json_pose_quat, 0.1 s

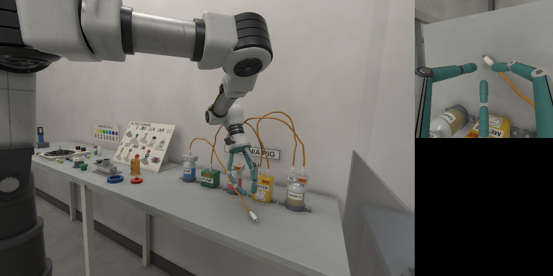R 551 -370 92, -20 -44 -88, 37 79 -48, 28, tips 0 -20 199, 18 11 199, -17 10 199. Base. Camera -37 -650 358, 77 62 -14, 63 -77 3
{"arm": {"position": [0.551, -0.370, 0.092], "rotation": [0.053, -0.209, -0.946, 0.243], "gripper": 0.028, "thumb": [0.000, -0.020, 0.199], "index": [0.018, 0.011, 0.199], "middle": [-0.017, 0.010, 0.199]}, "base": [0.000, 0.000, 0.000]}

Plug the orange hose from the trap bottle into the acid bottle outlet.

{"arm": {"position": [0.543, -0.365, 0.083], "rotation": [0.046, -0.187, -0.952, 0.237], "index": [0.017, 0.011, 0.199], "middle": [-0.018, 0.010, 0.199]}}
